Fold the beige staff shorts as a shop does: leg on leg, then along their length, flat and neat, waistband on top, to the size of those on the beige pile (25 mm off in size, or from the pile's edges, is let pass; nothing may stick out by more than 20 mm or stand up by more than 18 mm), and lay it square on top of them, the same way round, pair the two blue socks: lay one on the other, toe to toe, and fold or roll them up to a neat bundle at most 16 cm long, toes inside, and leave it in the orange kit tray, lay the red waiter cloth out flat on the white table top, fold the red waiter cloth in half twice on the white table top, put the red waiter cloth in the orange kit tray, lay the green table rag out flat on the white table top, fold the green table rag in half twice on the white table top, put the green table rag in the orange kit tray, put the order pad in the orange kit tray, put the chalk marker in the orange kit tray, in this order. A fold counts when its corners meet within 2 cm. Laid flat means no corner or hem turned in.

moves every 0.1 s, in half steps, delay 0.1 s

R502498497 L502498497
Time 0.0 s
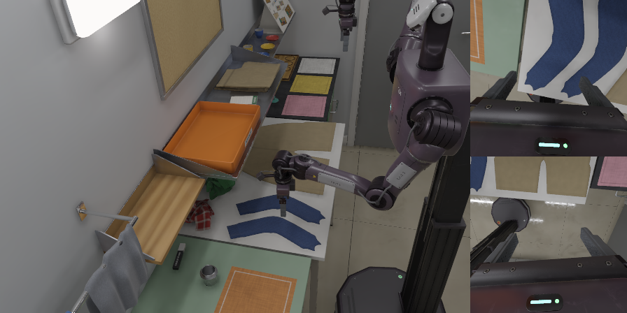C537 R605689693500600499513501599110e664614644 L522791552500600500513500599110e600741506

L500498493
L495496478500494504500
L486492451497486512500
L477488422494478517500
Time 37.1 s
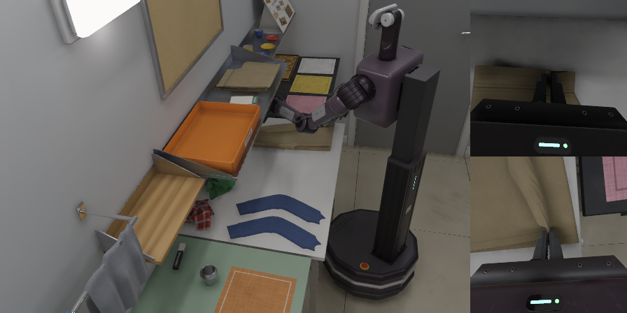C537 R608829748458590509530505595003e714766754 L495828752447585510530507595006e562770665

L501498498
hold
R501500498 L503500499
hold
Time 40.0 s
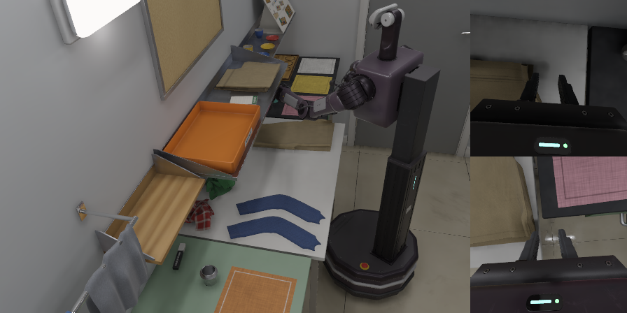C537 R615818768463592511530500595033e716755762 L505818771449585515530500595033e567761679

hold
L490496482500500500489
L480496468500500500478
L474496463
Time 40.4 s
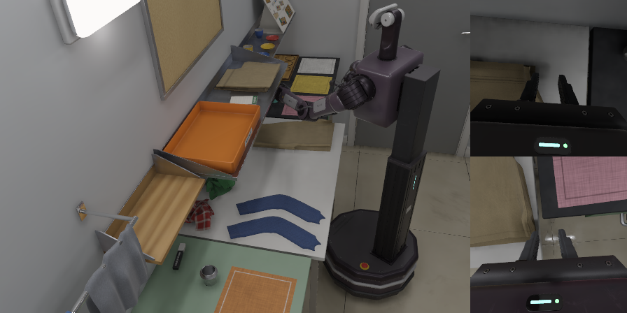C537 R615818768463592511530500595033e716755762 L503818769449585515530501595033e567761678

L473496464502500501467
L473496464
R501498498 L476500466
L481510470
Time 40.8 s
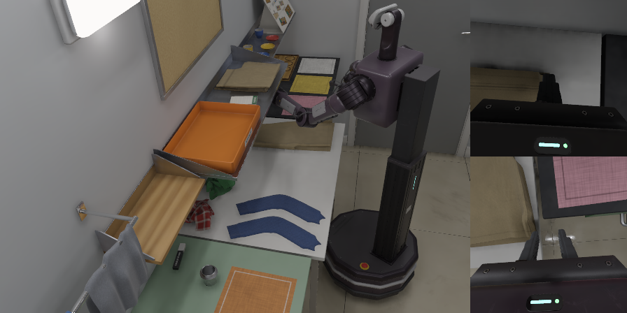C537 R615818767463592512530500595033e716755762 L497818762449585516530500595000e564766671

L487524471
L491528473
L491528476
L495524485
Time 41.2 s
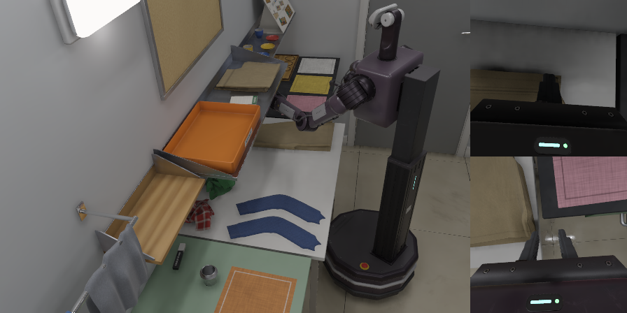C537 R615818768463592512530500595033e716755762 L494823757449585516530500595000e563769667

L499520494
L503516499
L503516499
L505508508
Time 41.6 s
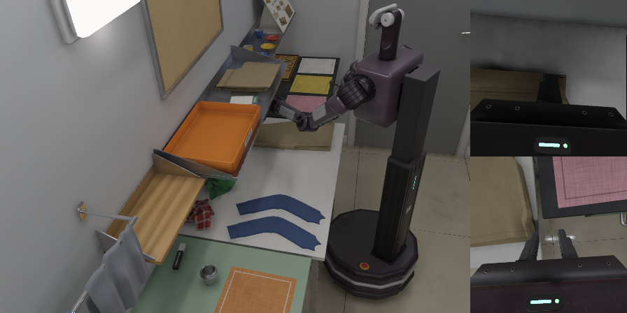C537 R615818768463592512530500595033e716755762 L494828756449585516530500595000e564769667

L507504516
L508500521
L508502517
L506502513
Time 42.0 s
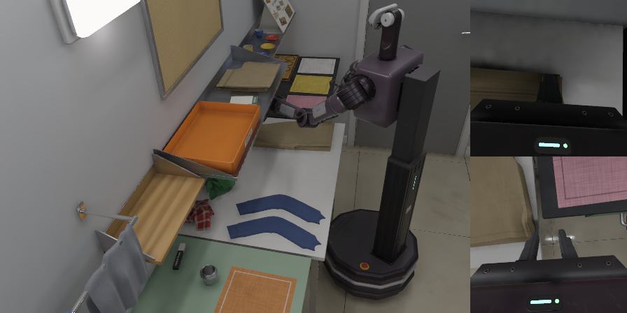C537 R615818768463592512530500595033e716755762 L495829760449585516530500595000e564766671

L505504508
L505502508
L504502505
L503502502
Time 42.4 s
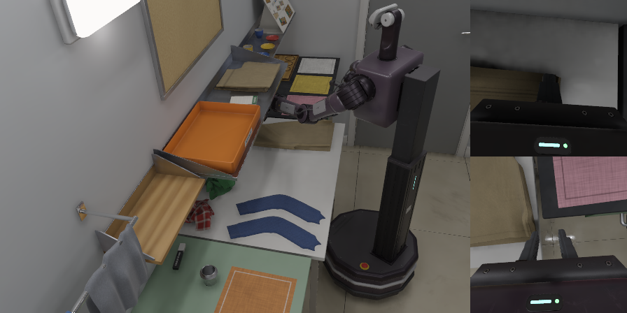C537 R615818767463592512530500595033e716755762 L496830763449585516530500595000e565763675

hold
hold
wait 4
L506482494
L512462491
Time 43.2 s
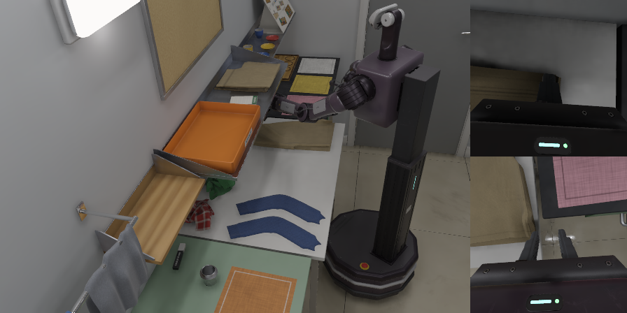C537 R615818768463592512530500595033e716755762 L496830763449584516530500595000e566762676

L515452491
L515456491e490510482
L509472494
hold
